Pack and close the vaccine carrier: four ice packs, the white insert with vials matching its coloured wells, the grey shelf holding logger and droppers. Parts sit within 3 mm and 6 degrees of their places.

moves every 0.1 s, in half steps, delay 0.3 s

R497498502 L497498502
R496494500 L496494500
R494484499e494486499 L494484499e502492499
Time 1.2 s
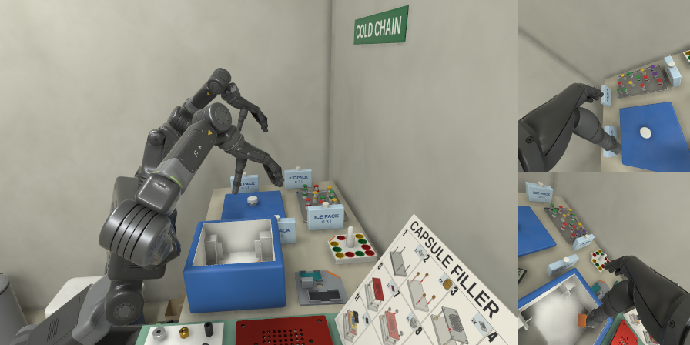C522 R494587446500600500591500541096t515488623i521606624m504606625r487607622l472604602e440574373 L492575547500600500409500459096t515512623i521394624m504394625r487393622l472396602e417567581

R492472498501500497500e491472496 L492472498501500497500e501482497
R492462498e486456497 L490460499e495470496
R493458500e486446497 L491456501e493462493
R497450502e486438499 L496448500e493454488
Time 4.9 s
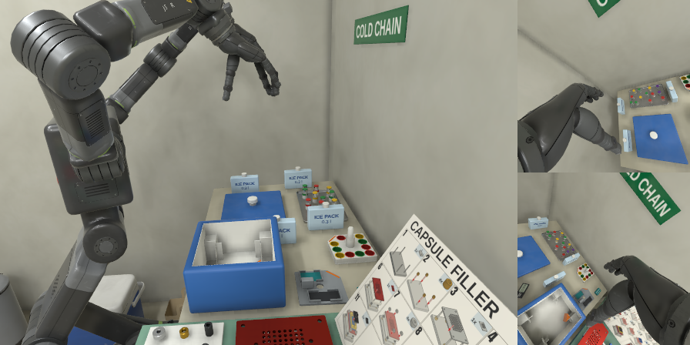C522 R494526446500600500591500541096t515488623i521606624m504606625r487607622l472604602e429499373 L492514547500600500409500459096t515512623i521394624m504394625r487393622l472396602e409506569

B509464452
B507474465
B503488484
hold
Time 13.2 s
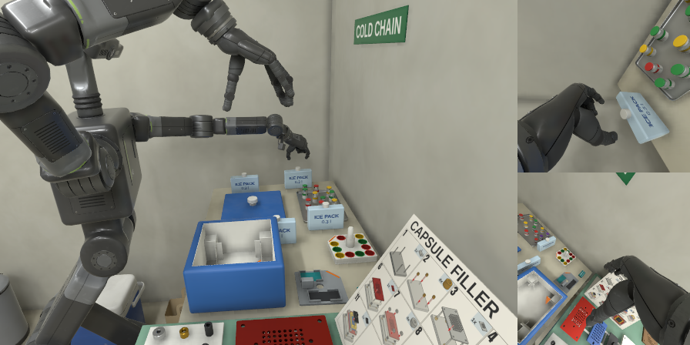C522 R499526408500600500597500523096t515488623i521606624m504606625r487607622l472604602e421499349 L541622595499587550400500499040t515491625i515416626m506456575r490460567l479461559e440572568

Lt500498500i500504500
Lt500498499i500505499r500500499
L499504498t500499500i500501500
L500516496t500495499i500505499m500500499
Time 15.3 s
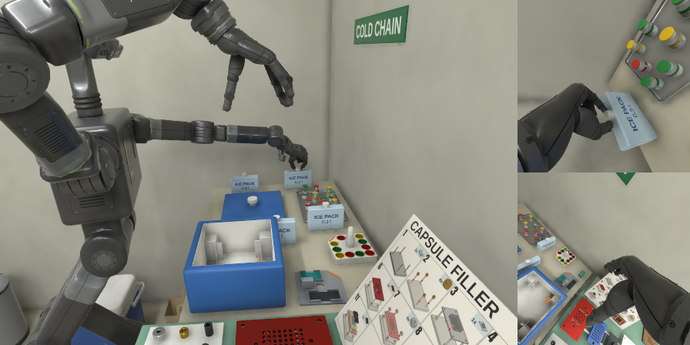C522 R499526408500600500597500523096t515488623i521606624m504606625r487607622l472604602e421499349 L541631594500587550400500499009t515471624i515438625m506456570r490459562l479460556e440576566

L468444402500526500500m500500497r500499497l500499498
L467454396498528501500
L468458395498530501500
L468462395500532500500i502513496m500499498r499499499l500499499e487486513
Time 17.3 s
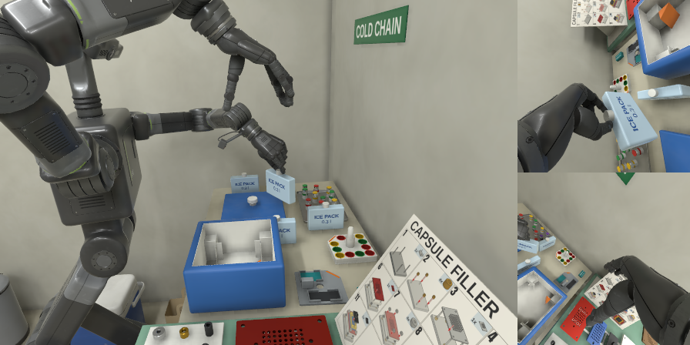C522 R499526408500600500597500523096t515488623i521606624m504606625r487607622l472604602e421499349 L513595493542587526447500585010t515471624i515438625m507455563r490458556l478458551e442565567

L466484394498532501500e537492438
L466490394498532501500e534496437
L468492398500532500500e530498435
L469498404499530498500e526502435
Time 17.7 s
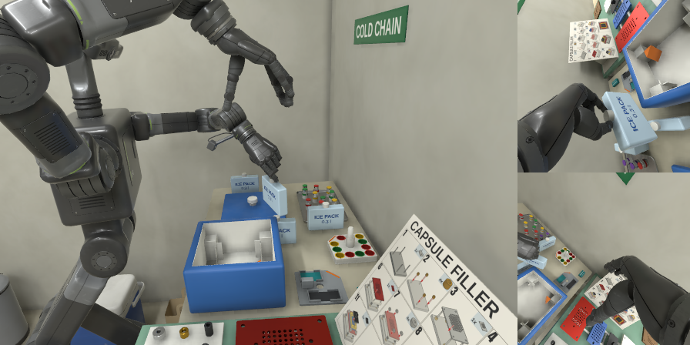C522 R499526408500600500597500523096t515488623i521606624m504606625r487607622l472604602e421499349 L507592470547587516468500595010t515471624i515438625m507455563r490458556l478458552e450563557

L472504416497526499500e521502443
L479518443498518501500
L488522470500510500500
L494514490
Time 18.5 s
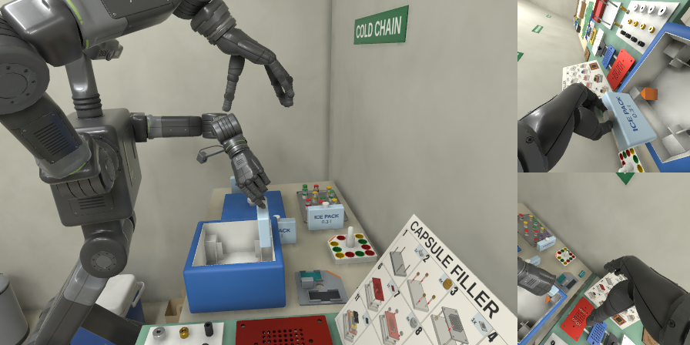C522 R499526408500600500597500523096t515488623i521606624m504606625r487607622l472604602e421499349 L498596438549587500499500600010t515471624i515438625m507455563r490458556l478458551e458565537

L501500502498502501500
L502502503497502502500
L502504503
L502504503498500504500
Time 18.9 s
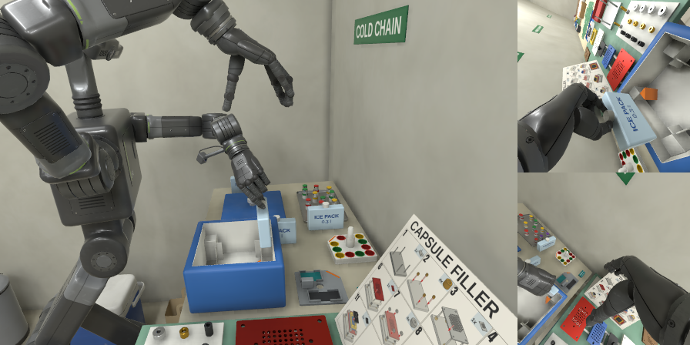C522 R498526408500600500597500523096t515488623i521606624m504606625r487607622l472604602e421499349 L498596438549587500499500600010t515471624i515438625m507455563r490458556l478458552e458565537

L499508503
L498510501500500500500
L498518501500500496500
L501526502499500491500
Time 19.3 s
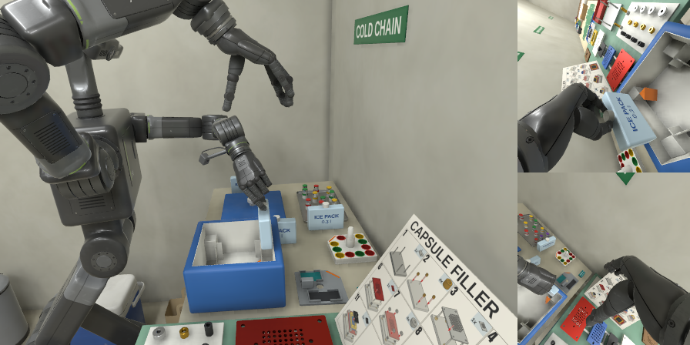C522 R499526408500600500597500523096t515488623i521606624m504606625r487607622l472604602e421499349 L498598438547588498500502600010t515471624i515438625m507455563r490458556l478458551e458566537

L502530503500500488500
L501530502500500488500
L498526501
L498526501
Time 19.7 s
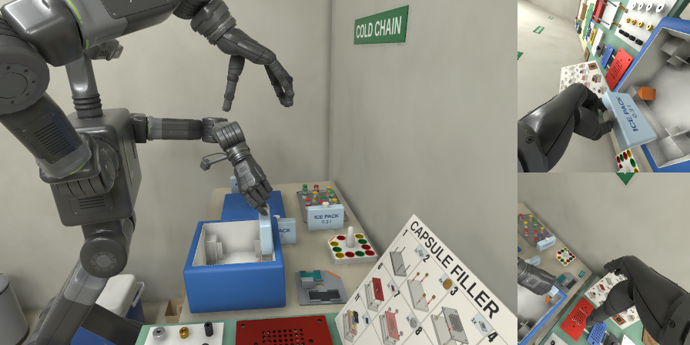C522 R499526408500600500597500523096t515488623i521606624m504606625r487607622l472604602e421499349 L499602438550587498500502600010t515471624i515438625m507455563r490458556l478458551e457570538

L498524501
L498522501
L498522501
L498520504
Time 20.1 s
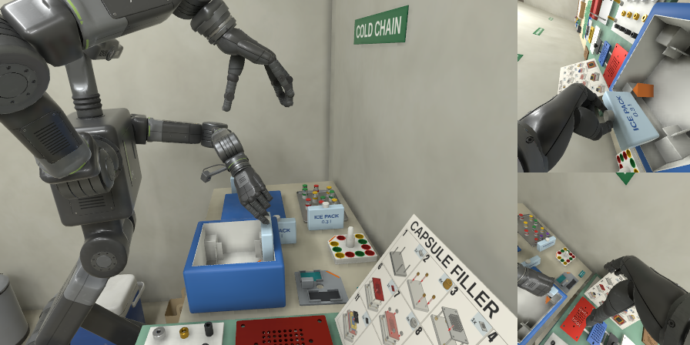C522 R498526408500600500597500523096t515488623i521606624m504606625r487607622l472604602e421499349 L500609438554584498500502600010t515471624i515438625m507455563r490458556l478458551e456574538

L497512502
hold
L498496501
hold
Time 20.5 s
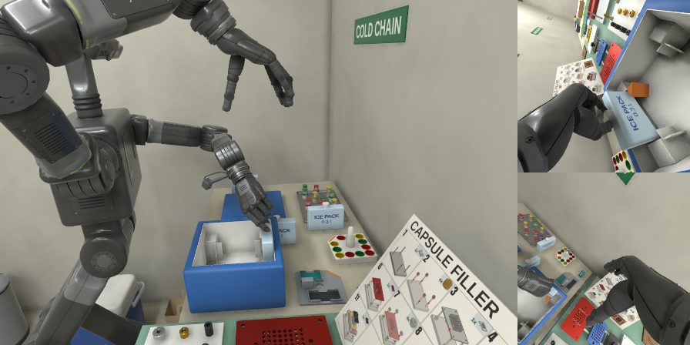C522 R498526408500600500597500523096t515488623i521606624m504606625r487607622l472604602e421499349 L500614438554584498500502600010t515471624i515438625m507455563r490458556l478458552e456577538

hold
hold
hold
L499496503
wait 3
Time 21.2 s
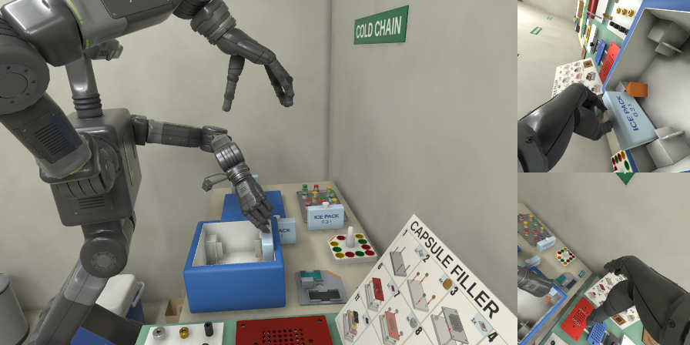C522 R498526408500600500597500523096t515488623i521606624m504606625r487607622l472604602e421499349 L500615438554584498500502600010t515471624i515438625m507455563r490458556l478458551e455578538

L497506502
L496518500
L496528500
L498530501
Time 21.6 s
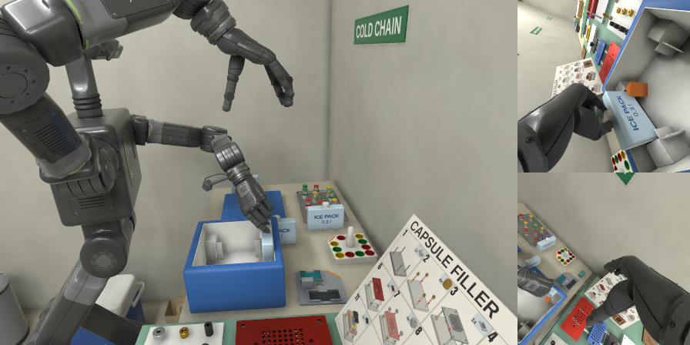C522 R498526408500600500597500523096t515488623i521606624m504606625r487607622l472604602e421499349 L500615438554584498500502600010t515471624i515438625m507455563r490458556l478458551e455578538

L497530502
L497528502
L498522501
L499516503t499490498i502511497r500499499
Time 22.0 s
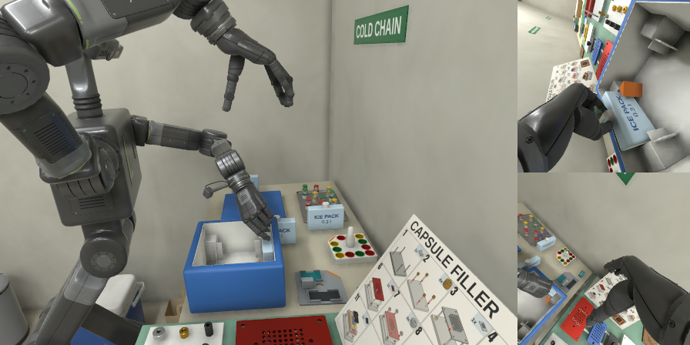C522 R498526408500600500597500523096t515488623i521606624m504606625r487607622l472604602e421499349 L500621438554584498500502600010t515471624i515438625m507455563r490458556l478458552e454581538

L498508501t500497499i501504499r500499500
Lt500501500i500499500r500501500
Lt500501500r500501500
Lt500502500i499498500
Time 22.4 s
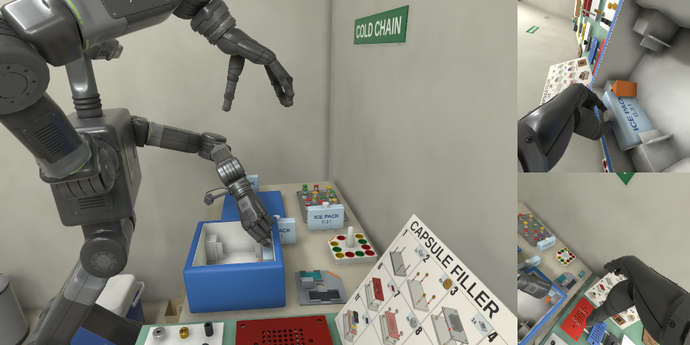C522 R498526408500600500597500523096t515488623i521606624m504606625r487607622l472604602e421499349 L499627438554584498500502600010t515471624i516438625m507455563r490458556l478458551e453584538

Lt500502500i500498500
Lt500505500i500494500m500500502r500500502l500501501
Lt500504500m500500504r500501504l500501504
Li500496500m500500506l500501503
Lm500500506r500501506l501502503
L498500501m500500505l501502503
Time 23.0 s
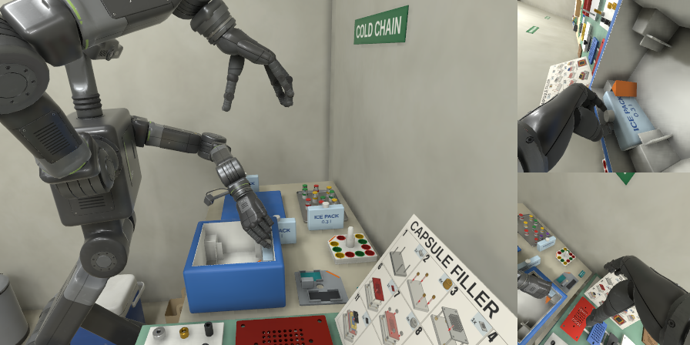C522 R498526408500600500597500523096t515488623i521606624m504606625r487607622l472604602e421499349 L499627438554584498500502600016t515475624i515434625m507455563r490459557l478459552e453585538

Lm500501504r500500504l501501503
Lm499501504r500500502
Lm499500502r500500502l500500502
Lm500500501
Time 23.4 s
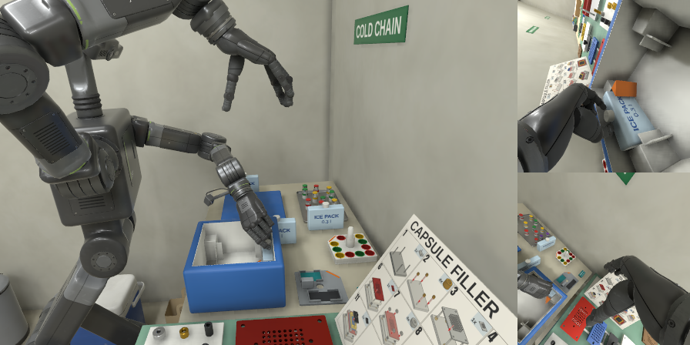C522 R498526408500600500597500523096t515488623i521606624m504606625r487607622l472604602e421499349 L499627438554584498500502600020t515477624i515429626m507455571r490460563l479461556e453585538

hold
L499486503t500501500i500499500
L499462503
L507448512501492502500
L525450529500480507500
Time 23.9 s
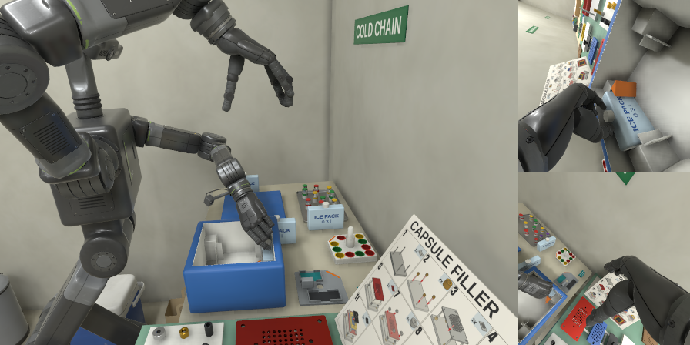C522 R498526408500600500597500523096t515488623i521606624m504606625r487607622l472604602e421499349 L499627438554584498500502600020t515478624i515429626m506456574r490460566l478461559e453585538

L540462546498468513500
L551472556498460515500e504476510
L553482559498458515500
L553490559497458514500
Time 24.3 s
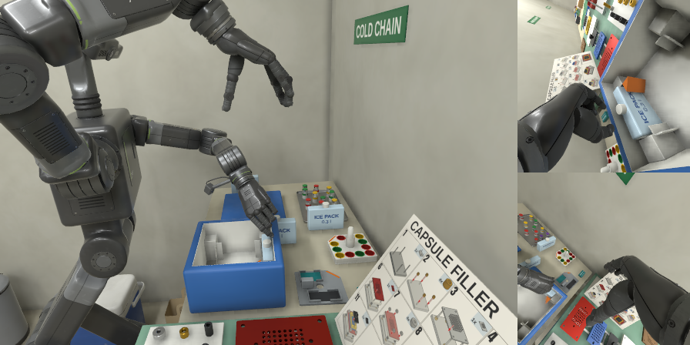C522 R498526408500600500597500523096t515488623i521606624m504606625r487607622l472604602e421499349 L503617442551586503491502600021t515478624i515428626m507456574r490460566l478461559e454580539

L553494559495456515500
L555494560494456513500
L554496558493458511500
L553498559493458511500
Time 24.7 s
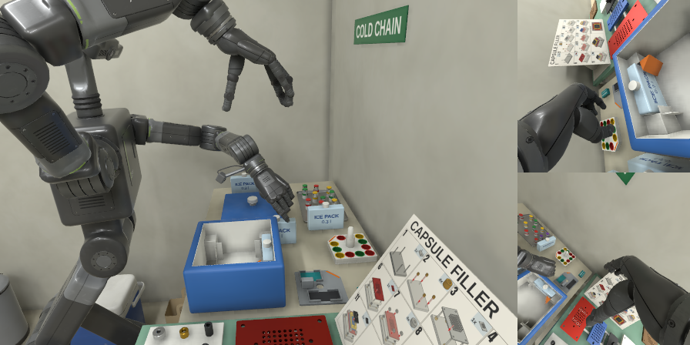C522 R498526408500600500597500523096t515488623i521606624m504606625r487607622l472604602e421499349 L514615454538591514461502592021t515478624i515428626m507456574r490460566l478461559e455577541

L552500562491456512500
L552502562490456511500
L554504561489458509500
L551504560488458507500
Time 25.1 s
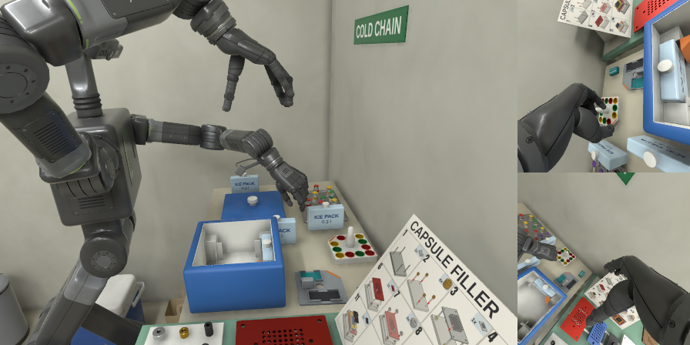C522 R498526408500600500597500523096t515488623i521606624m504606625r487607622l472604602e421499349 L525615467523595519434501575021t515478624i515428626m507456574r490460566l478461559e455577541

L551506560488458507500e503492493
L552508562487458506500
L553508564487458506500
L550512563484458505500
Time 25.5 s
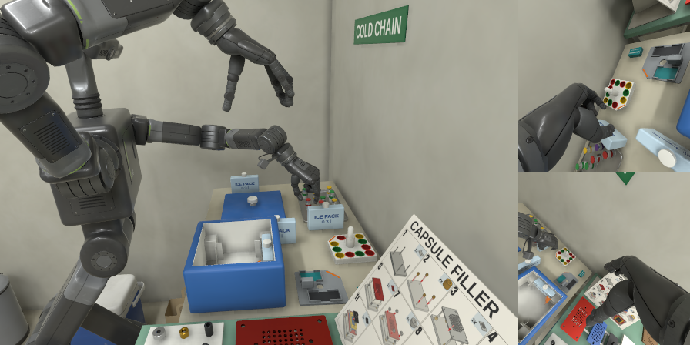C522 R499526408500600500597500523096t515488623i521606624m504606625r487607622l472604602e421499349 L536616480510598516414501551021t515478624i515428626m507456574r490460566l478461559e455577540

L549514561485458502500
L550520563487458501500
L541526552488464500500
L525530534493476500500
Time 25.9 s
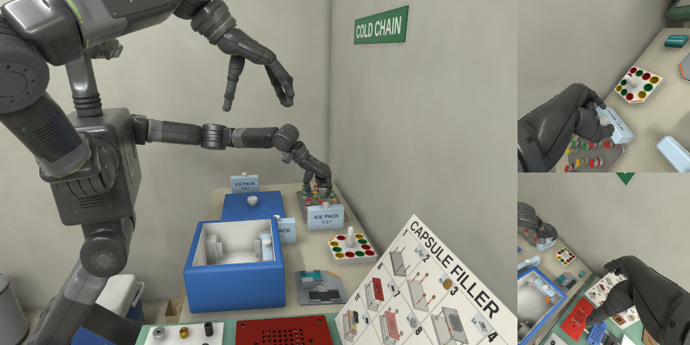C522 R499526408500600500597500523096t515488623i521606624m504606625r487607622l472604602e421499349 L547619492502600508402500522022t515478624i515428626m507456574r490460566l478461559e456576538

L510526517497488499500
L501510506
hold
hold
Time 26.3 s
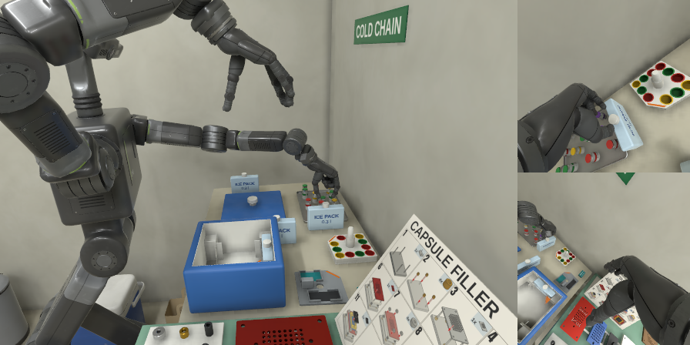C522 R499526408500600500597500523096t515488623i521606624m504606625r487607622l472604602e421499349 L554625501500600501400500500022t515478624i515428626m507456574r490460566l478461559e457576532

hold
L497510502
L497524502498500501500t500497500i499503500
L496530500t500495500i499505500
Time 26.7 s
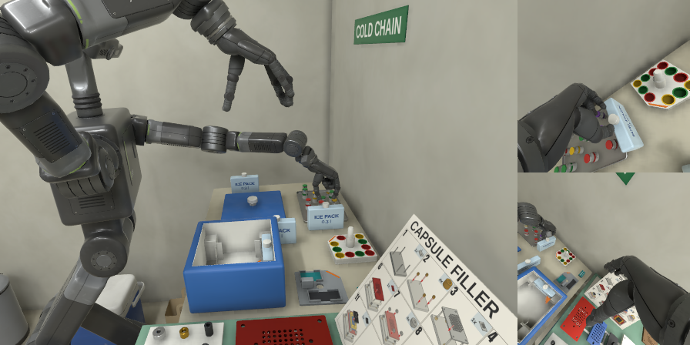C522 R498526408500600500597500523096t515488623i521606624m504606625r487607622l472604602e421499349 L555626501500600501400500499022t515478624i515428626m507456574r490460566l478461559e457577532

L497526499i500506500
L498514501t500496500i500506500
Lt500496500i501506500
Li501506500
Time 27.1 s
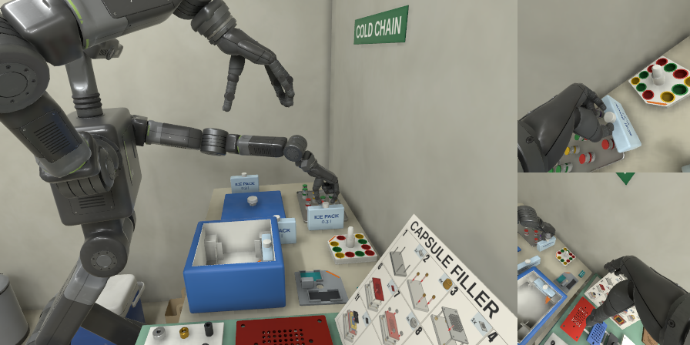C522 R499526408500600500597500523096t515488623i521606624m504606625r487607622l472604602e421499349 L554631501499600500400499499017t515475624i515432626m507456574r490460566l478461559e457579531

Lt500501500i501506500
Lt500497499i500505498
Lt501490498i501510497m500500498r500499498l501499498
Lt501484496i502513495m500500497r500500497
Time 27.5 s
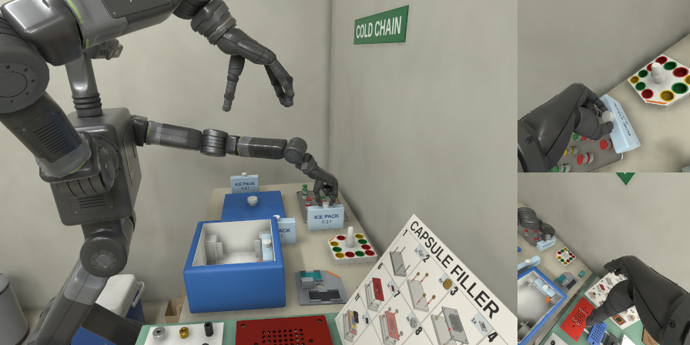C522 R499526408500600500597500523096t515488623i521606624m504606625r487607622l472604602e421499349 L554632501500600500400500499012t515473625i516437626m507456574r490460566l478461559e457580530

Lt501484496m500500497r500500497l501499497
Lt501484495i502514495m500500497r500500497
L498486501t501484496m500500497r500500497l500500498
L498464501t501485496m500500497r500500497l500500498
L490436495
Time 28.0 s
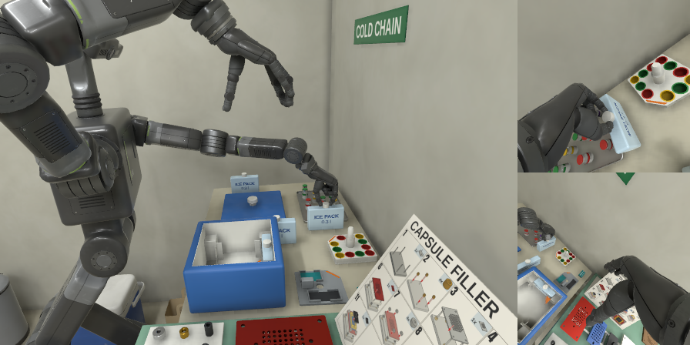C522 R499526408500600500597500523096t515488623i521606624m504606625r487607622l472604602e421499349 L554632501500600500400500499010t515472624i515439625m507456571r490460563l479460556e457580530

L473414486m500500497r500500497l500499498e496472540
L453410477e494472548
L436418469m500500497r500499497l500499498e490480546
L425432462e489488540
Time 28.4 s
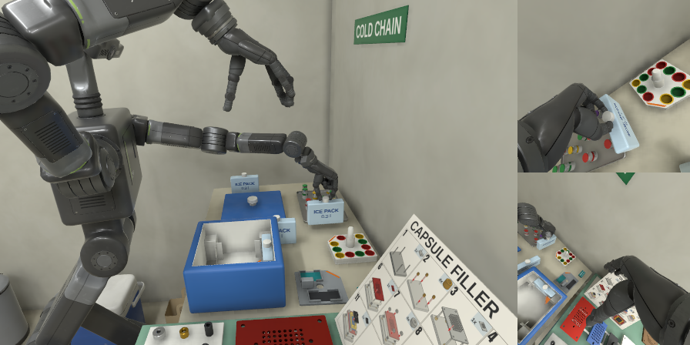C522 R499526408500600500597500523096t515488623i521606624m504606625r487607622l472604602e421499349 L553624500500600500400500499010t515472624i515439625m507456568r490460560l479460554e457578532

L420440458m500499497l500499498e488492533
L416448455r499499499e491492524
L413452455e493492519
L411458454e496494512
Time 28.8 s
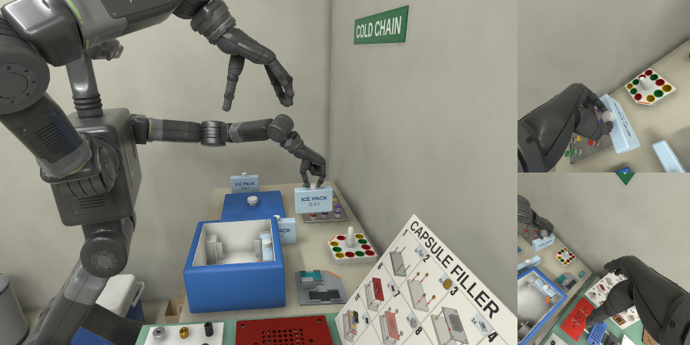C522 R498526408500600500597500523096t515488623i521606624m504606625r487607622l472604602e421499349 L540609493500600500400500499010t515472624i515439625m507456565r490459557l478459552e455574542

L407460451r500498499e499494506
L409466450500500500500e502496499
L409468450e505496492
L406472450e508482490
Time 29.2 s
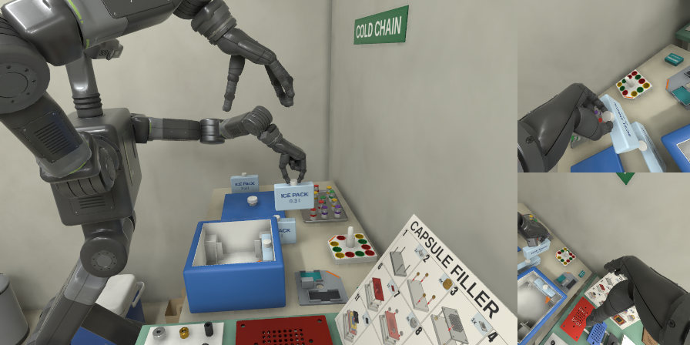C522 R499526408500600500597500523096t515488623i521606624m504606625r487607622l472604602e421499349 L522600484500600500400500499010t515472624i515439625m507455563r490458556l478458551e453573547

L405472448e512452493
L406476450e514428489
L406482450e515416482
L411490454e513428476
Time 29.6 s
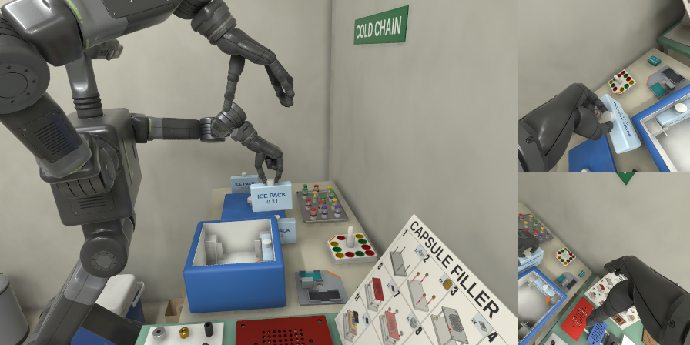C522 R499526408500600500597500523096t515488623i521606624m504606625r487607622l472604602e421499349 L503595473501600500400501499010t515472624i515439625m507455563r490457555l478458551e454571546

L420496458e512442467
L439506469e509462469
L463516483498500501500e505488478
L484518493e503502489
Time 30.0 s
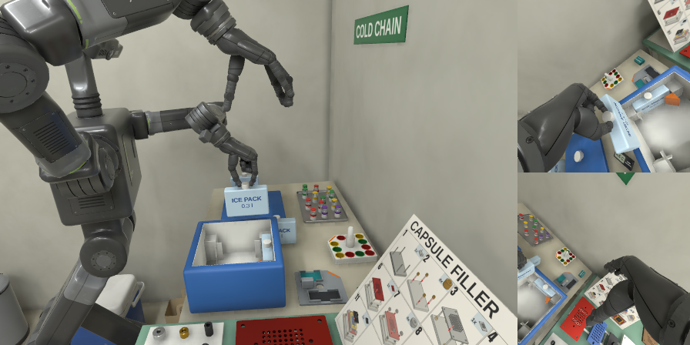C522 R498526408500600500597500523096t515488623i521606624m504606625r487607622l472604602e421499349 L485592463501600500400501499010t515472624i515439625m507455563r490457555l478458551e457556543

L494508499
hold
L498496501
hold
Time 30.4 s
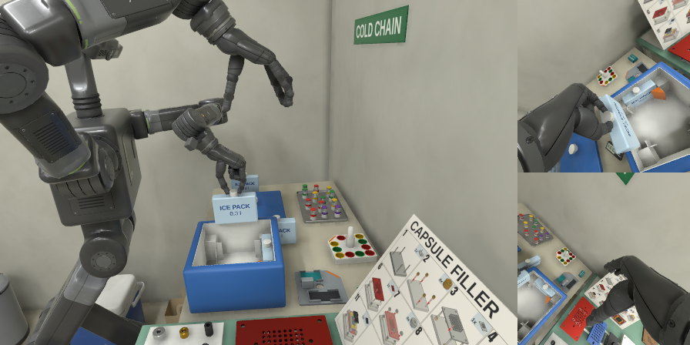C522 R498526408500600500597500523096t515488623i521606624m504606625r487607622l472604602e421499349 L478596459501600500400501499010t515472624i515439625m507455563r490457555l478458551e458552539

L498498501
L499502503501498502500
L499508503
L499512503
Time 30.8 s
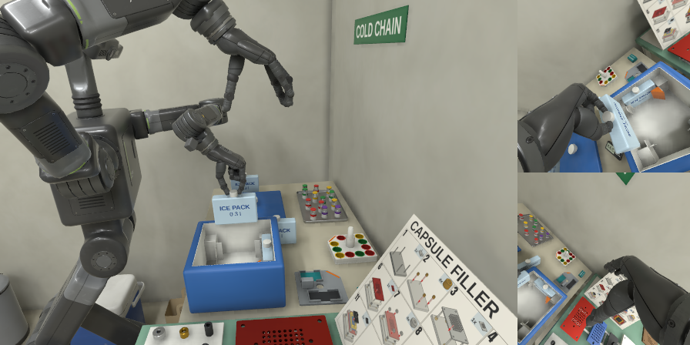C522 R498526408500600500597500523096t515488623i521606624m504606625r487607622l472604602e421499349 L478596459501600500400501499010t515472624i515439625m507455563r490457555l478458551e458552539

L499514503
L498520504503500501500
L499526506507500500500
L499528506510500501500
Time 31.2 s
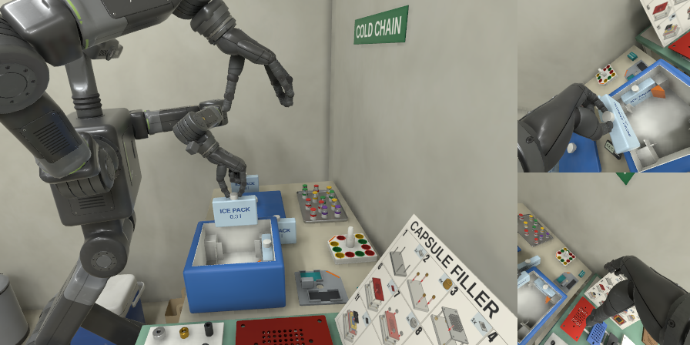C522 R498526408500600500597500523096t515488623i521606624m504606625r487607622l472604602e421499349 L478598459500600500400500498010t515472624i515439625m507455563r490457555l478458551e458553538

L499528506510500501500
L498528504507500500500
L497526502
L498524501
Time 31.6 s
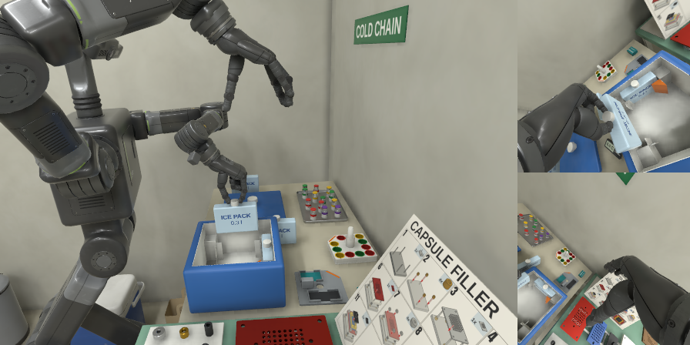C522 R498526408500600500597500523096t515488623i521606624m504606625r487607622l472604602e421499349 L478604460499600505400499498010t515472624i515439625m507455563r490457555l478458551e459556537

L498522501
L499522503
L499520503
L499512503
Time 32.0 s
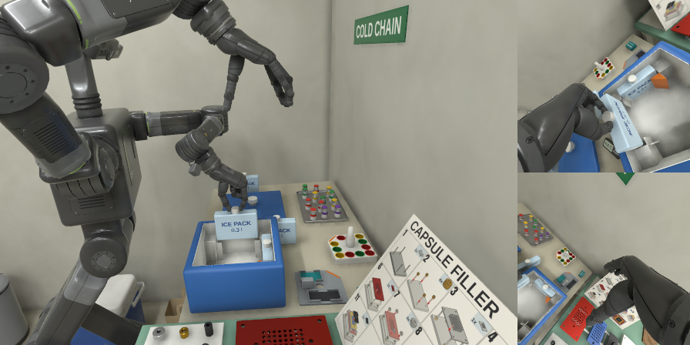C522 R498526408500600500597500523096t515488623i521606624m504606625r487607622l472604602e421499349 L478611460499600508400499498010t515472624i515439625m507455563r490457555l478458551e459559536

hold
L498496501
hold
hold
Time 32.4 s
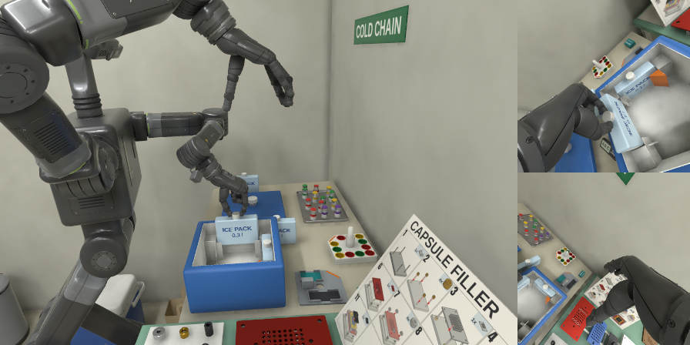C522 R498526408500600500597500523096t515488623i521606624m504606625r487607622l472604602e421499349 L478615460499600508400499498010t515472624i515439625m507455563r490457555l478458551e459562536

L498506501e501498497
L497520499e501506494
L498528501e500514496
L498530501e500516496
L499528503
L499528503
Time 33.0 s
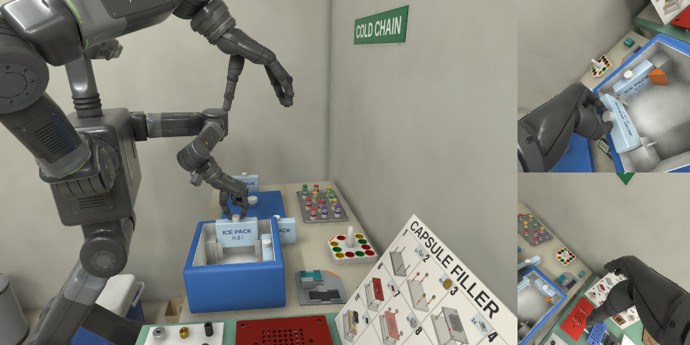C522 R498526408500600500597500523096t515488623i521606624m504606625r487607622l472604602e421499349 L478618460499600508400499498010t515472624i515439625m507455563r490457555l478458551e459562535

L499522503
L498516501t502488497i502511497
L498508501t500496499i500504499
Lt500501500i500499500
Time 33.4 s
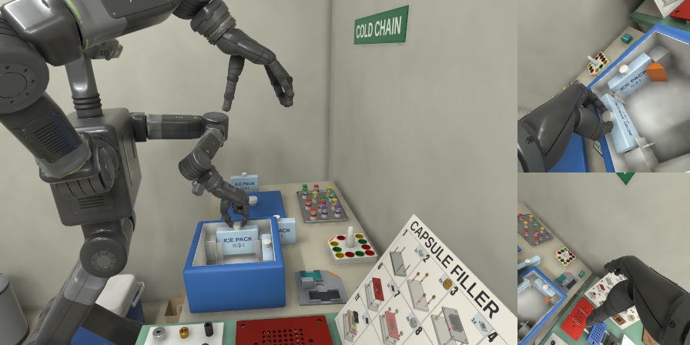C522 R498526408500600500597500523096t515488623i521606624m504606625r487607622l472604602e421499349 L478625460499600508400499498010t515472624i515439625m507455563r490457555l478458551e459566535

Lt500501500i500499500
Lt500502500i500498500
Lt500502500i500498500
Lt500505500i500493500m500500502r500501501l500501501
Lr500501502
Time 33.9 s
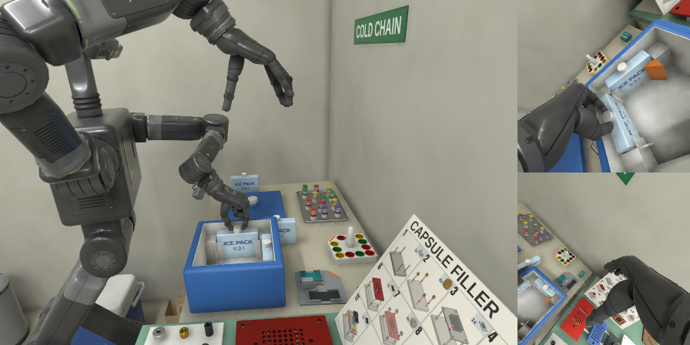C522 R498526408500600500597500523096t515488623i521606624m504606625r487607622l472604602e421499349 L478626460499600508400499498014t515474624i515436626m507455563r490457555l478458551e459567535

Lt500502500m500502507r500502506l500501504
Lm500502508r500501504l501501504
Lm499501507r500501507l501501506
Li500499500m499500505r500501505
L498480501m500500502r500501504l501501504
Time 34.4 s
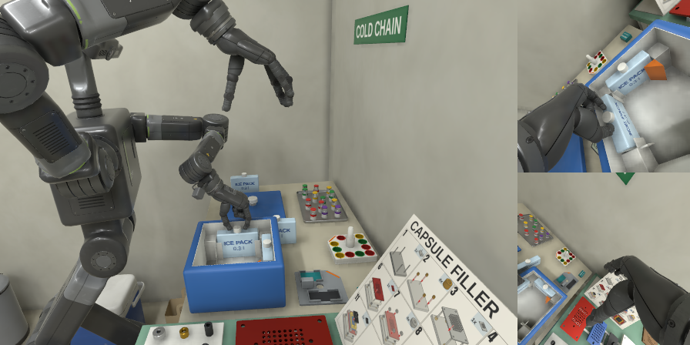C522 R498526408500600500597500523096t515488623i521606624m504606625r487607622l472604602e421499349 L478626460499600508400499498021t515478624i515430626m507456566r490458558l478459552e459567535

L498458504m500499502l500500502
L500448526r500500501l500500501
L498456555e487468555
L500466584497500499500e471472583
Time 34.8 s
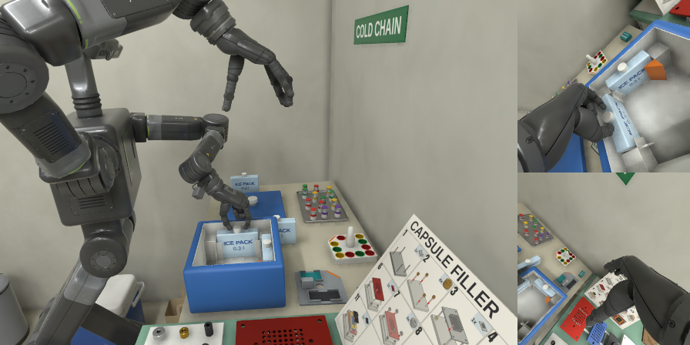C522 R498526408500600500597500523096t515488623i521606624m504606625r487607622l472604602e421499349 L478625460499600508400499498021t515478624i515428626m506457573r490460565l479461558e459567535

L500476603e456478604
L500482615e442480613
L499486613
L499490613497502499500
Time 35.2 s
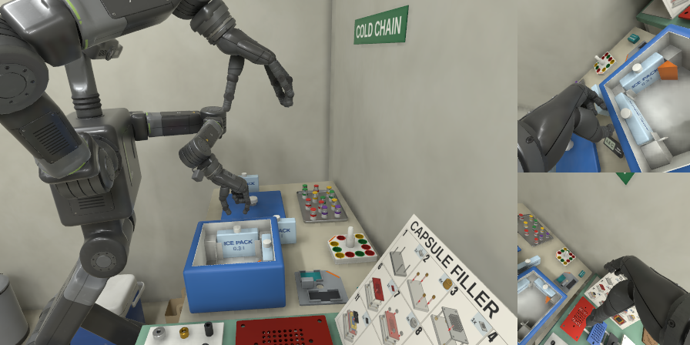C522 R498526408500600500597500523096t515488623i521606624m504606625r487607622l472604602e421499349 L478616470499600507400499498021t515478624i515428626m506456574r490460566l478461559e456561546

L501494612
L499496613e402492588
L499498613498500501500e395492578
L499500613e392492569
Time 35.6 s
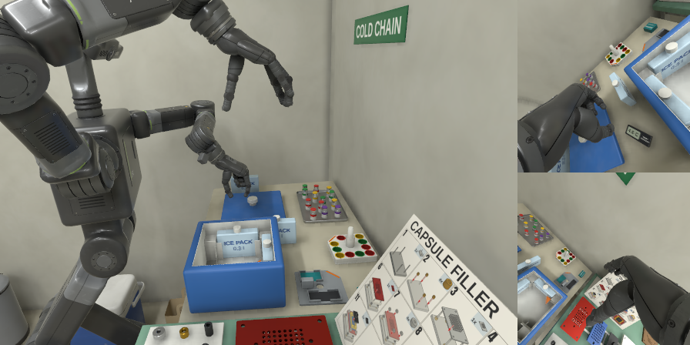C522 R498526408500600500597500523096t515488623i521606624m504606625r487607622l472604602e421499349 L478613494500600505400500499021t515478624i515428626m506456574r490460566l478461559e441558569

L500502615497500499500e389498556
L500502615e392498545
L501502612e396498538
L501506612498500501500e408496526
